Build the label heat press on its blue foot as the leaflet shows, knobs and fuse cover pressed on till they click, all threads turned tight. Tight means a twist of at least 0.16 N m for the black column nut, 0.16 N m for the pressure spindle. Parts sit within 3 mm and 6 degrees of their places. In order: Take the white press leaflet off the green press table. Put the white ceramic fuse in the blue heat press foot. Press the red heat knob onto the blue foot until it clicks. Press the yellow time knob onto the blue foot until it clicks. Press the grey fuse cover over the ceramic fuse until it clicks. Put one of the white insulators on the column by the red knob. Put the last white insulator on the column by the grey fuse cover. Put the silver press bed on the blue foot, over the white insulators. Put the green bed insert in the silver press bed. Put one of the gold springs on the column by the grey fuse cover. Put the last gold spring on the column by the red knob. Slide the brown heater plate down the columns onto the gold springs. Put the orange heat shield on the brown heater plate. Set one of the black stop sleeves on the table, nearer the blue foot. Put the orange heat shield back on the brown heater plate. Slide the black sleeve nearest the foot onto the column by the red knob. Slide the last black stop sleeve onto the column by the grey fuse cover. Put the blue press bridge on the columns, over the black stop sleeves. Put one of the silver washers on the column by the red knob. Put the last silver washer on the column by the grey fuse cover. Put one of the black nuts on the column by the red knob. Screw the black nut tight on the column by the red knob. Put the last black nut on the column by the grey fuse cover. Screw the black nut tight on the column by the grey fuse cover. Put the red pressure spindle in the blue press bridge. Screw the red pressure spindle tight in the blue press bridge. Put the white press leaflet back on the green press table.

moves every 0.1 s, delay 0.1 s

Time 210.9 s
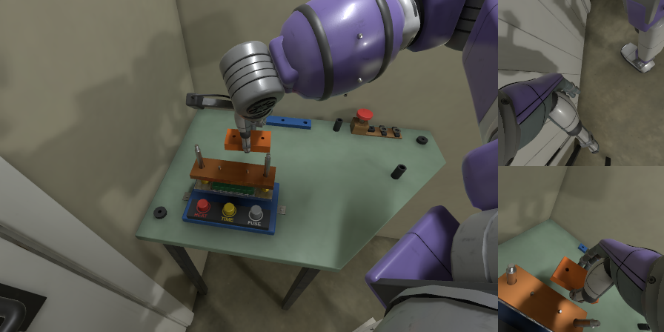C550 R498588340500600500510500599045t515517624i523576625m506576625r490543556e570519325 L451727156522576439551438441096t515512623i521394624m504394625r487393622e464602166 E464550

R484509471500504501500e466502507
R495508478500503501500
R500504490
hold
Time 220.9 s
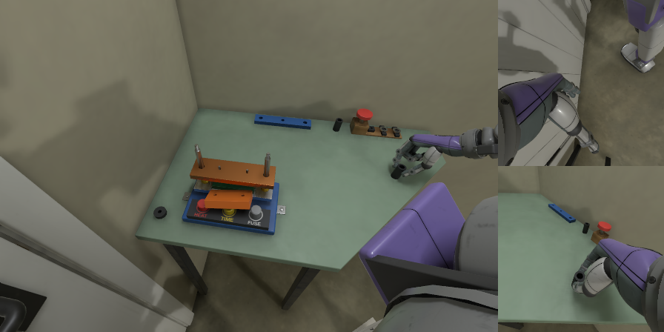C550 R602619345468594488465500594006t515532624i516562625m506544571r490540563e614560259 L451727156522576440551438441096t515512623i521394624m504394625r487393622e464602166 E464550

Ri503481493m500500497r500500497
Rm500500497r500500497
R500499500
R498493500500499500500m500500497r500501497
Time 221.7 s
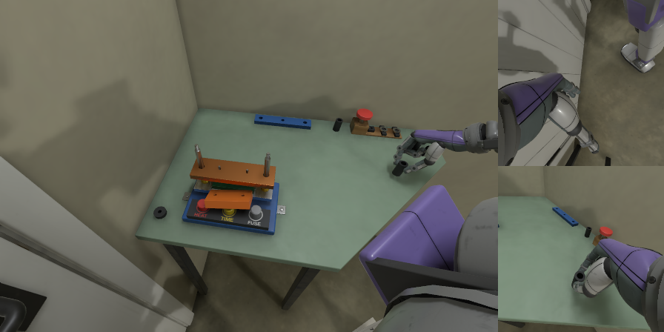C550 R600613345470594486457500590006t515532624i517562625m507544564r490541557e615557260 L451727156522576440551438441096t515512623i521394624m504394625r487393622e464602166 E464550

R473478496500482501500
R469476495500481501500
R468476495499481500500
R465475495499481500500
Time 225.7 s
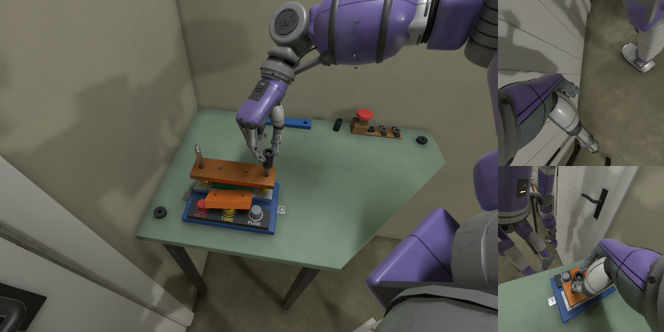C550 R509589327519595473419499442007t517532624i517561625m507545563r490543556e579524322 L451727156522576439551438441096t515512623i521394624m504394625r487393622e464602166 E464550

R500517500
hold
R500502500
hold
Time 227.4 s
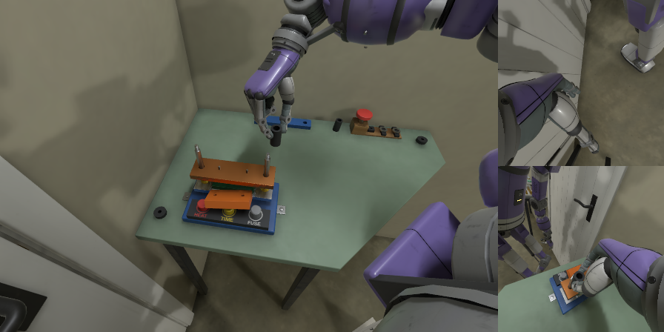C550 R515578336516594471413499450007t518531624i517561625m507545563r490543556e582523320 L451727156522576440551438441096t515512623i521394624m504394625r487393622e464602167 E464550

R519545529501506500500
R517547528501506500500
R515547526501506500500
R514546523501506500500
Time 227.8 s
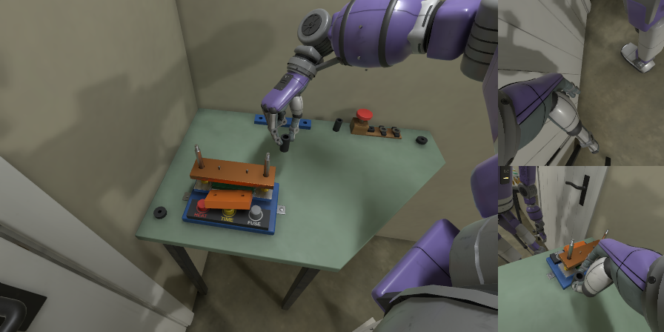C550 R522594347513594470410499457007t517532624i517561625m507545563r490543556e579528321 L450727156522576440551438441096t515512623i521394624m504394625r487393622e464602166 E464550

R511539518501505500500
R509533514501504500500
R505526508
R501521503
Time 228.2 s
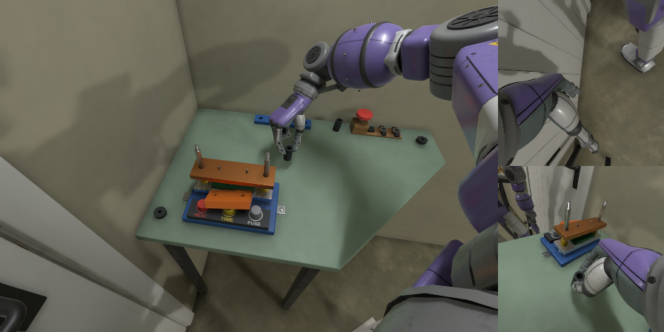C550 R527612355511594469407499464007t517532624i517561625m507545563r490543556e573536324 L450727156522576439551438441096t515512623i521394624m504394625r487393622e464602166 E464550

R499516500
R500511500
R500505500
hold
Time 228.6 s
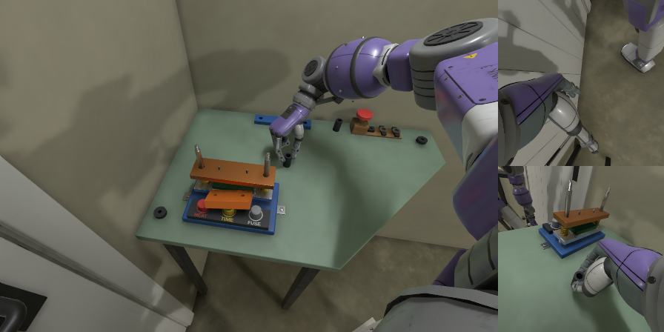C550 R527619356511595469406499465007t517532624i517561625m507545563r490543556e571540325 L451727156522576439551438441096t515512623i521394624m504394625r487393622e464602166 E464550

hold
hold
Rt501514496i501486495
Rt500505499i500495499
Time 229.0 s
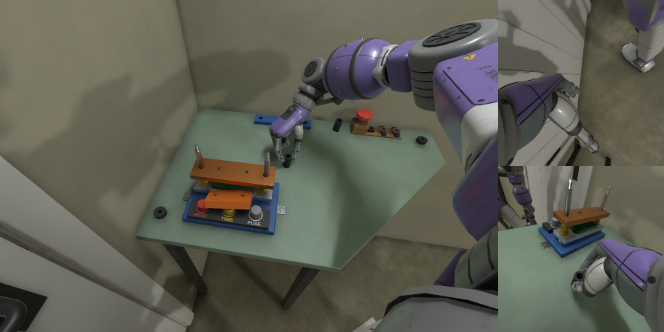C550 R527619356511595470406499465007t517531624i516561625m507545563r490543556e571540325 L450727156522576440551438441096t515512623i521394624m504394625r487393622e464602166 E464550

Rt500499500i500501500
Rt500499500i501501500
Rt501498500i501502500
Rt500498500i500502500
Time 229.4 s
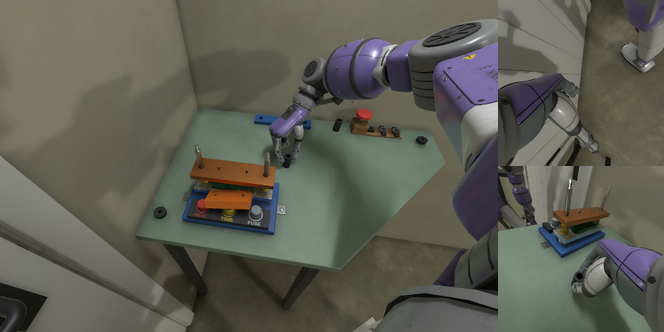C550 R527619356511595470406499465010t516529624i516563625m507545563r490543556e571540325 L451727156522576440551438441096t515512623i521394624m504394625r487393622e464602166 E464550

Rt500494500i500506500m500500502r500499501
Rt499489500i499511500m500499505r500499505
Rt499485500i499515500m500500506r500499505
Rt499483500i499517500m500500506r500499505
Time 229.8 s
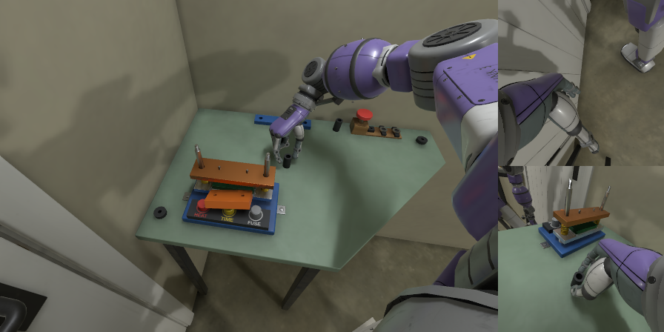C550 R527619356511595470406499465022t516521624i516572625m507544566r490542559e571540325 L451727156522576440551438441096t515512623i521394624m504394625r487393622e464602166 E464550

Rt499482500i499518500m500500506r500499505
Rt500482500i500518500r500499504
Rt500482499i500517499r500499503
Rt500486498i500513498m500500501
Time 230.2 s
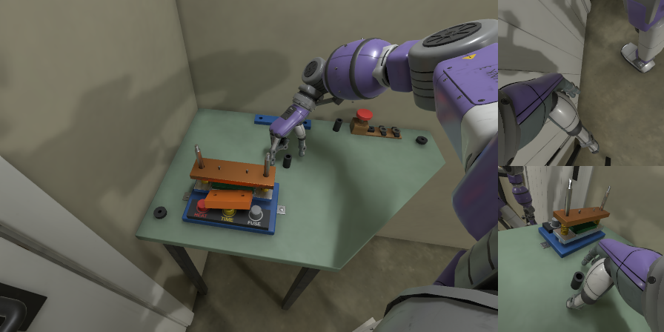C550 R527619356511595470406499465061t515496625i515599625m507544573r490541565e571540325 L451727156522576440551438441096t515512623i521394624m504394625r487393622e464602166 E464550

hold
hold
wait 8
R500499500
R500490500
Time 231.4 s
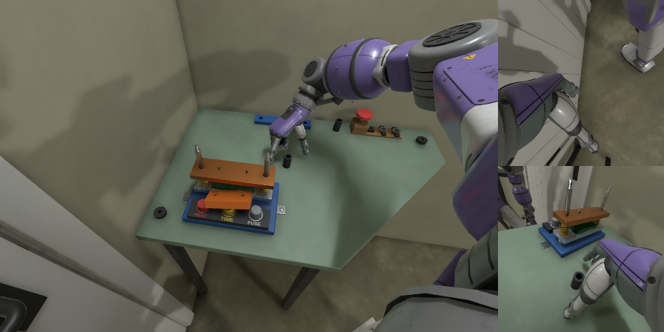C550 R527619356511595470406499465072t515488623i515605624m507544574r490540566e571540325 L451727156522576440551438441096t515512623i521394624m504394625r487393622e464602166 E464550

R500480500500501500500
R496472495503503500500
R491466489506506501500
R485460483508507501500
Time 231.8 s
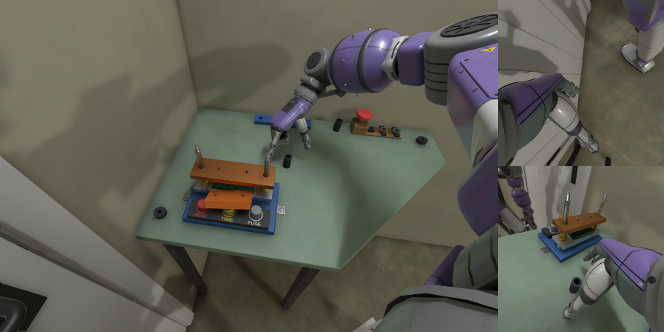C550 R526612355510595471406500467072t515488623i515605624m507544574r490540566e575536323 L451727156522576439551438441096t515512623i521394624m504394625r487393622e464602166 E464550

R481456478508507501500
R477456475508507501500
R475456473507507501500
R474459471506506500500
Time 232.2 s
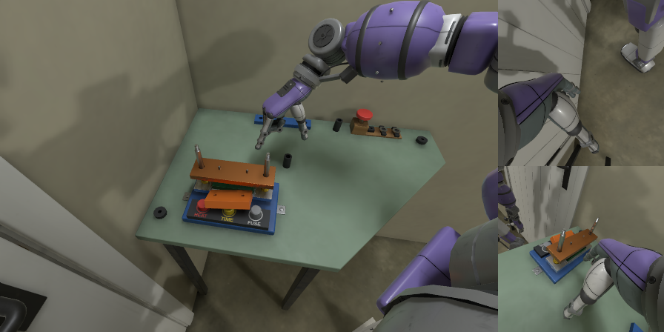C550 R517592346507598484402503478072t515488623i515606624m507544574r490540566e591529314 L450727156522576440551438441096t515512623i521394624m504394625r487393622e464602166 E464550

R472461469507507500500
R469466466508507500500
R467474464508507500500
R466487463508508500500e491490508
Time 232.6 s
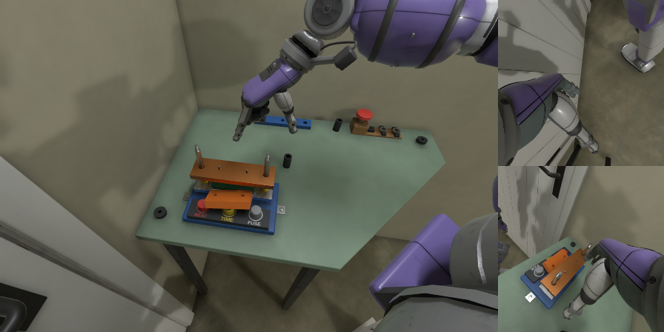C550 R506578335506600493401505487072t515488623i515606624m507544574r490540566e593527312 L450727156522576440551438441096t515512623i521394624m504394625r487393622e464602166 E464550

R468501465508509499500e485488511 Le501500499
R473520470507508499500
R478536475507507499500
R483545481506506499500
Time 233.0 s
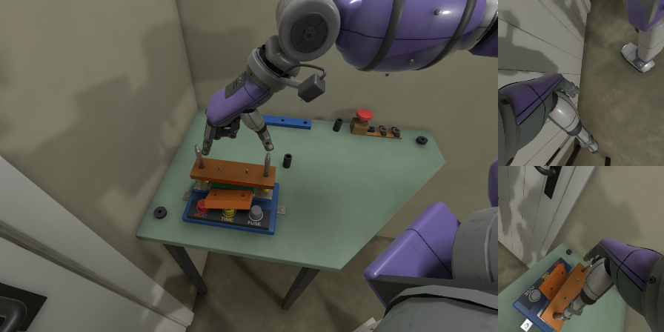C550 R492580319508599506400508501072t515488623i515606624m507544574r490540566e585523318 L451727156522577440551438441096t515512623i521394624m504394625r487393622e464602166 E464550

R488545488505505500500
R494540493503504500500
R497530495502502500500
R499517498
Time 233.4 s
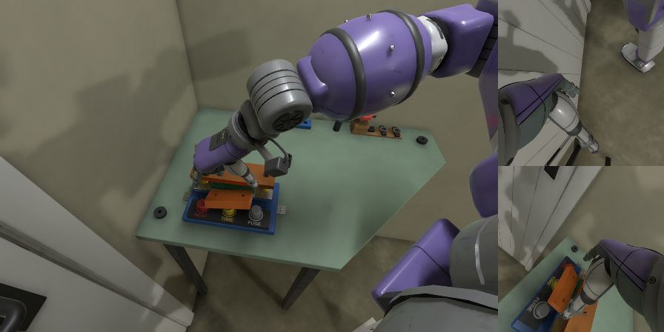C550 R488595315510599512401509508072t515488623i515606624m507544574r490540566e579527322 L451727156522576440551438441096t515512623i521394624m504394625r487393622e464602166 E464550

R500507500
hold
hold
hold
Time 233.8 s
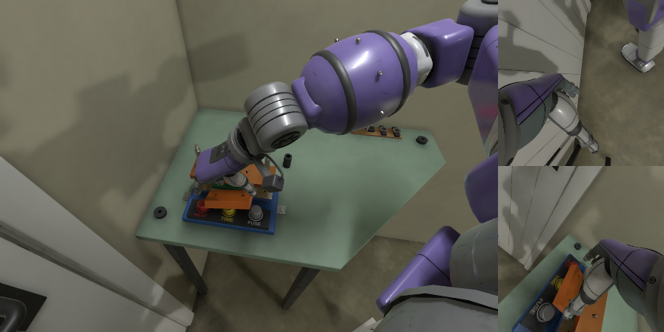C550 R487600314510599513401509508072t515488623i515606624m507544574r490540566e577529323 L451727156522576440551438441096t515512623i521394624m504394625r487393622e464602166 E464550

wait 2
Rt501502501i504503499
Rt500496499i505505499
Ri505504499
Ri503504498
Ri502504498
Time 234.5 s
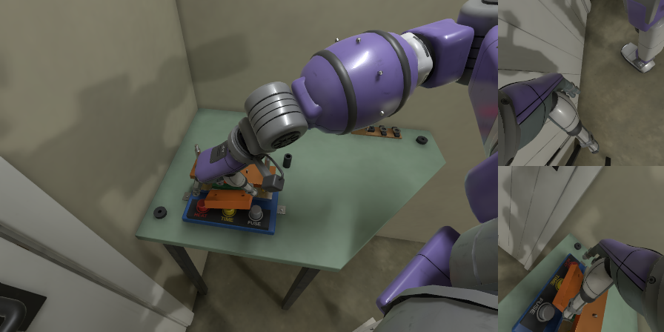C550 R487600314510599513401509508076t515486622i520609623m507544574r490540566e577529323 L451727156522576440551438441096t515512623i521394624m504394625r487393622e464602166 E464550

hold
Ri501504499
hold
Ri500503499
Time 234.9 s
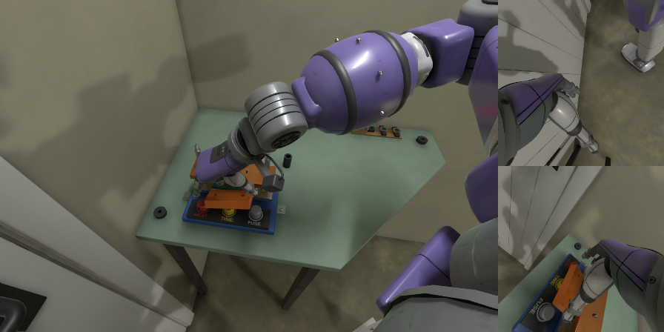C550 R487600314510599513401509508078t515484622i522611622m507544574r490540566e577529323 L451727156522576440551438441096t515512623i521394624m504394625r487393622e464602166 E464550

Ri500502499
hold
hold
R500506501500501499500e496498502
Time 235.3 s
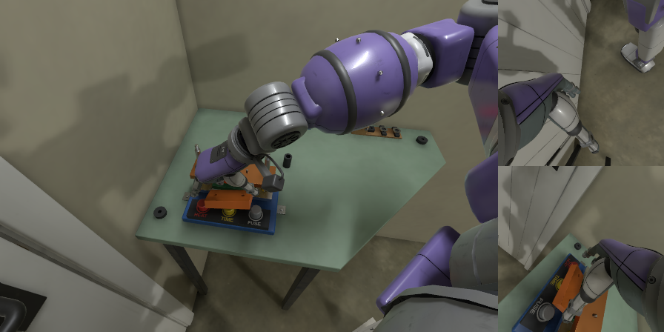C550 R487600314510599513401509508078t515484622i522611622m507544574r490540566e577529323 L451727156522576440551438441096t515512623i521394624m504394625r487393622e464602166 E464550

R501512502
R501515502500501499500
R502516502
R502515502500500499500
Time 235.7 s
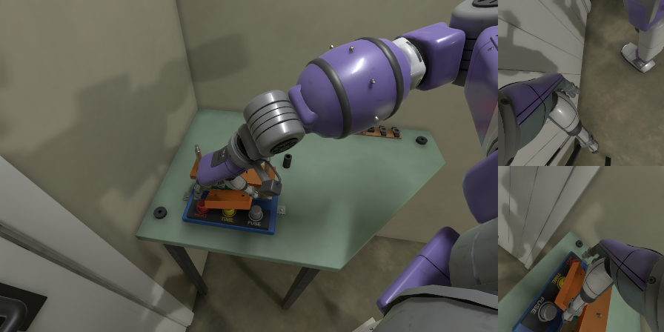C550 R488605315511599513401510510078t515484622i522610622m507544574r490540566e575531324 L450727156522576439551438441096t515512623i521394624m504394625r487393622e464602167 E464550

R502514502500500499500
R501509501
hold
Ri500504498
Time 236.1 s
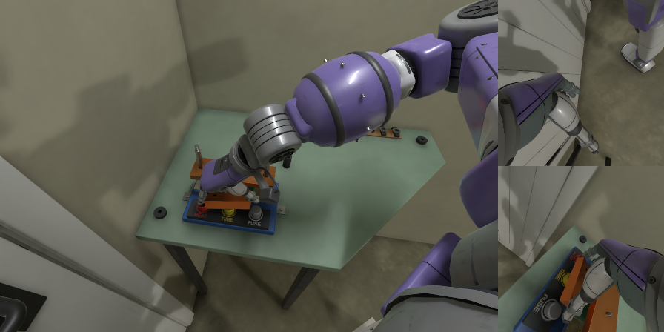C550 R488610316512598512401511510078t515484622i522610622m507544574r490540566e575532324 L451727156522576440551438441096t515512623i521394624m504394625r487393622e464602167 E464550

hold
Rt500506502i493493502
Rt500508503i493490503
Ri495496501
Rt500506502i499495502
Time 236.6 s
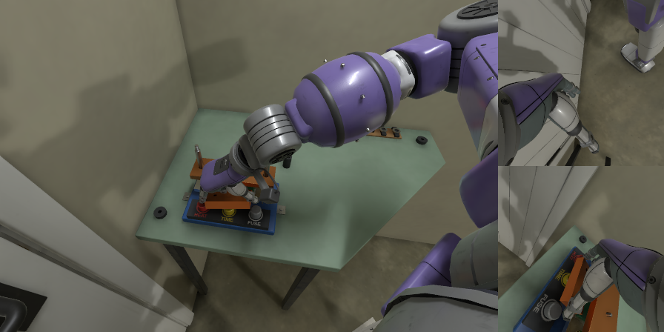C550 R488610316512598512401511510073t515487623i516606624m507544574r490540566e575532324 L451727156522576440551438441096t515512623i521394624m504394625r487393622e464602167 E464550

Rt500517504i500485504m500500498r500500498
Rt500528505i501473505m500500497r500500497
Rt500532504i501469504m500500497
Rt500533504i501468504m500500497r500500497
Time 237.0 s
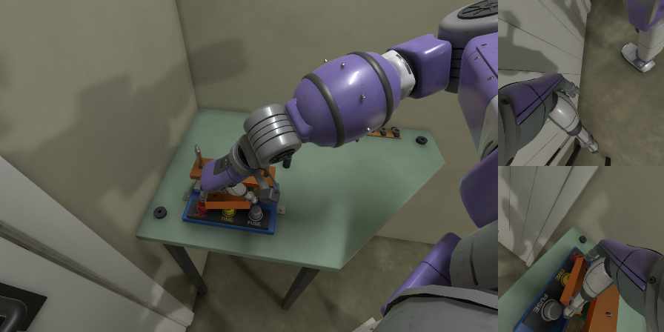C550 R488609316512598512401511510069t515490624i516604625m507544572r490540564e575532324 L450727156522576440551438441096t515512623i521394624m504394625r487393622e464602167 E464550

Rm500500497r500500497
Rm500500497
Rm500500497r500500497
R500500500
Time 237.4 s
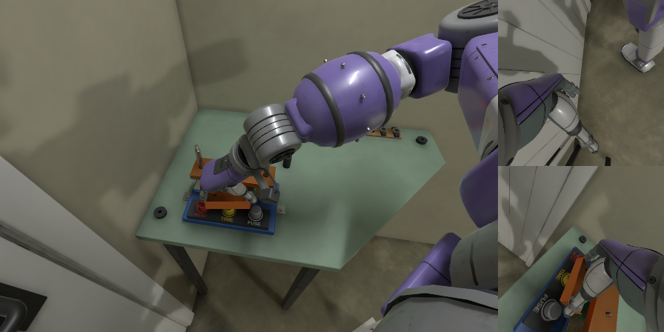C550 R488609316512598512401511510068t514491624i516603625m507544568r490540561e575532324 L450727156522576440551438441096t515512623i521394624m504394625r487393622e464602167 E464550

R499496497t499532504m500500497r500501497
R499492493
R498489491501500500500m500500497
R498488492t501532504m500501498r500501499
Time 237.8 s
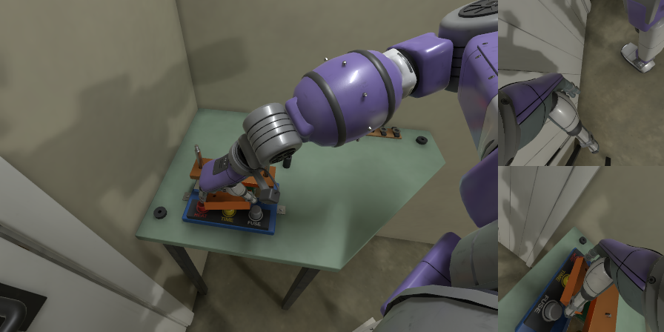C550 R488608314512598512401511510068t513491624i516603625m507544565r490541557e575532324 L450727156522576440551438441096t515512623i521394624m504394625r487393622e464602167 E464550

R498484495
R499479497
R500473499r499501499
R500466501e504484497
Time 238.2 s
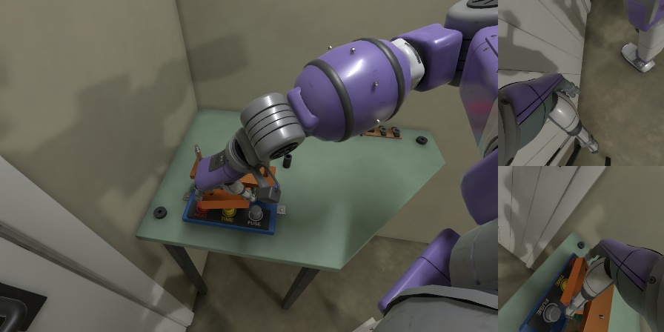C550 R488600312512598513401511510069t513491624i516603625m507545563r490542556e576528323 L451727156522576440551438441096t515512623i521394624m504394625r487393622e464602167 E464550

R501457507502499500500e508479495
R503449513504499500500
R508448517505499500500
R514450521505498500500
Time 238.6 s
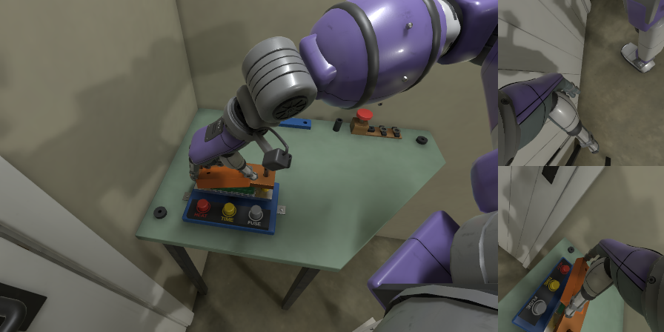C550 R488584315512598516401510509068t513491624i516603625m507545563r489543556e579522321 L451727156522576440551438441096t515512623i521394624m504394625r487393622e464602166 E464550

R523457525506497501500
R531465528507497501500
R540477529508498501500
R546489529508498501500
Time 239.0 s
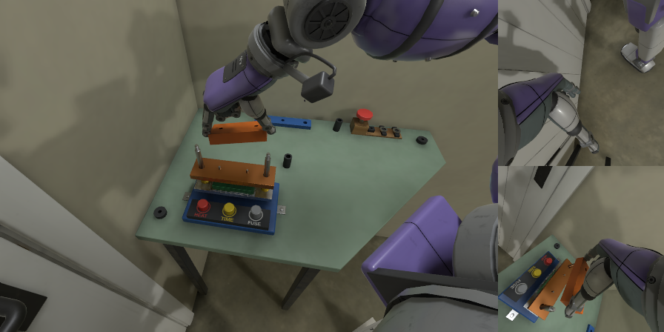C550 R497565325510596525401508506068t513491624i516603625m507545563r489543556e591521313 L451727156522576440551438441096t515512623i521394624m504394625r487393622e464602166 E464550

R549504526508497501500
R550514523507497501500e534531456
R548523517507498501500e528531455
R547529514507498501500e524532452
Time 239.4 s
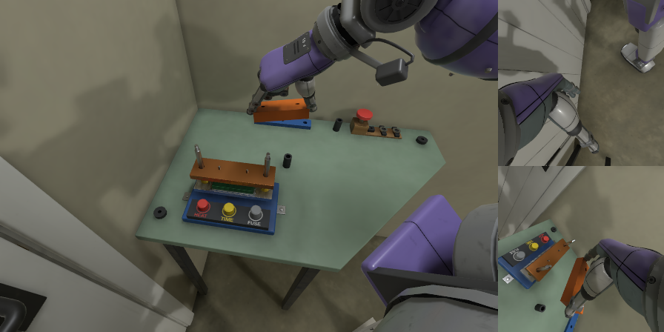C550 R517565336506593536400505503068t513491624i516603625m507545563r489543556e607533297 L451727156522577440551438441096t515512623i521394624m504394625r487393622e464602166 E464550

R544534510506498500500
R542538507506498500500
R540542503506498501500e511519453
R537543499506498501500e507517456
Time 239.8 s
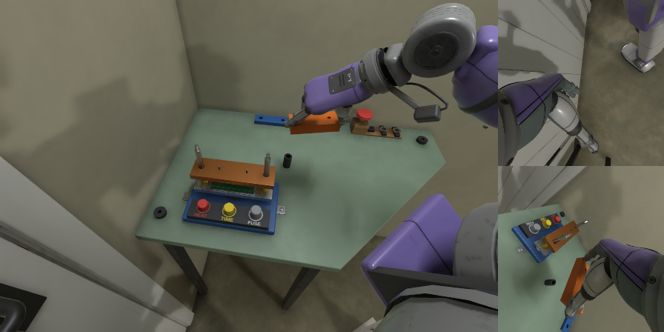C550 R537579341504589545400504501068t513491624i516603625m507545563r489543556e615544276 L451727156522576440551438441096t515512623i521394624m504394625r487393622e464602166 E464550

R534545496506498501500e504516458
R531547492505498501500e501516461
R526546488505498501500e499513465
R521543486505498501500e501500474
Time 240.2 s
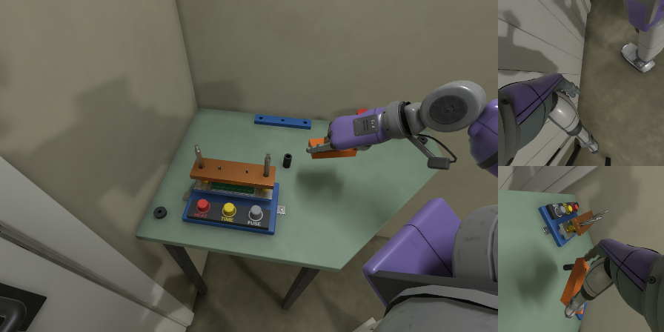C550 R551598340500586552400501498068t513491624i516603625m507545563r489543556e617551258 L451727156522576440551438441096t515512623i521394624m504394625r487393622e464602166 E464550

R516537486504498501500e503490484
R512529487503499500500t502532504e504486491
R506516492e502491498
Re501497499
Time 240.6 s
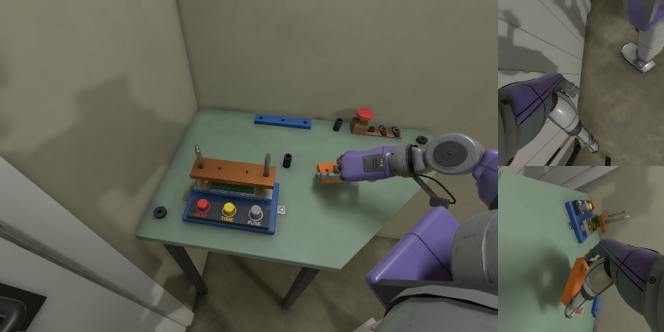C550 R559615334498582557400500496068t514491624i516603625m507545563r489543556e618549250 L450727156522576440551438441096t515512623i521394624m504394625r487393622e464602166 E464550

hold
hold
R501510500499499503500
R501519501499498505500
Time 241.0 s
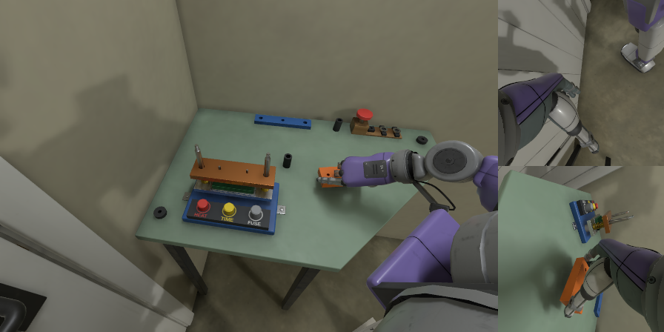C550 R559616334498582557400500496068t514491624i516603625m507545563r489543556e618549250 L451727156522576440551438441096t515512623i521394624m504394625r487393622e464602166 E464550

R501519501499499504500
R500512500
R500506499
hold
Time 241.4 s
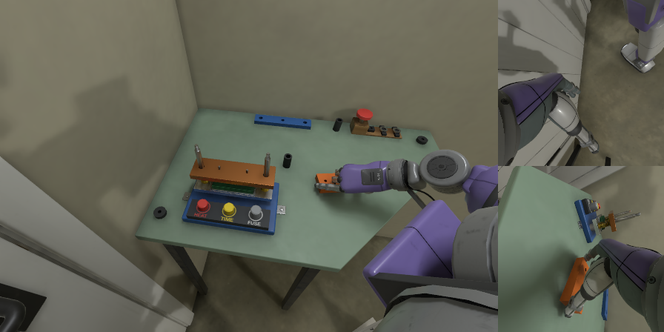C550 R559623334493583556400495494068t514491624i516603625m507545563r489543556e616554250 L451727156522576440551438441096t515512623i521394624m504394625r487393622e464602166 E464550

hold
hold
Rt496491497i500508497
Rt496486494i501508497
Rt496482492i501508497
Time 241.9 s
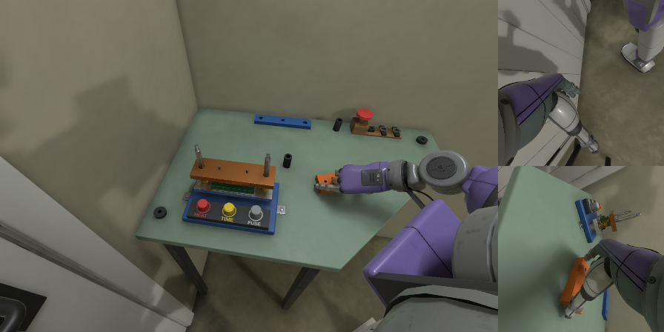C550 R559623334493583556400495494072t512488623i516605624m507545563r489543556e616555250 L451727156522576440551438441096t515512623i521394624m504394625r487393622e464602166 E464550

Rt498491496i502508497
Rt500503501i503504498
Rt500506503i503501500
Rt501506503i503500500
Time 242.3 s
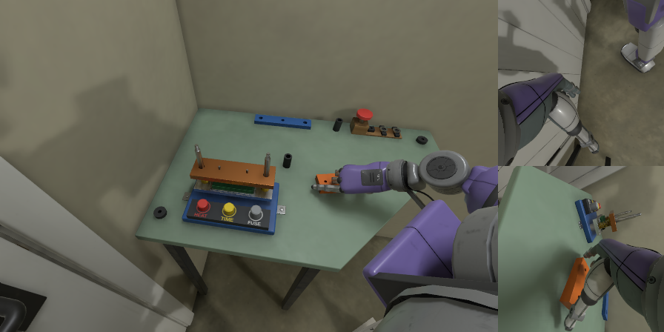C550 R559623334493583556400495494083t510480619i519612622m507545563r489543556e616555250 L451727156522576440551438441096t515512623i521394624m504394625r487393622e464602166 E464550

Rt501504502
hold
Ri501503499
hold
hold
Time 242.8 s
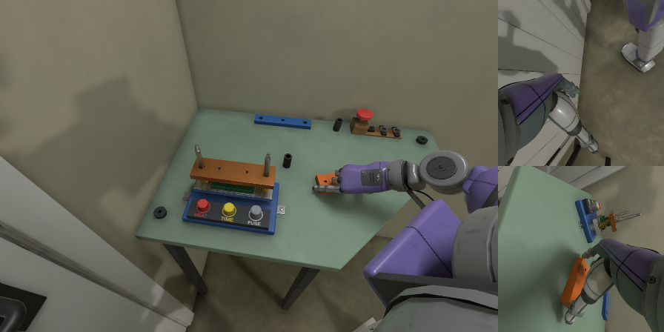C550 R559623334493583556400495494079t511484621i521611622m507545563r489543556e616555250 L451727156522576440551438441096t515512623i521394624m504394625r487393622e464602166 E464550

R500490501
R500481501500501500500
R500481502498506500500
R499487504495512500500
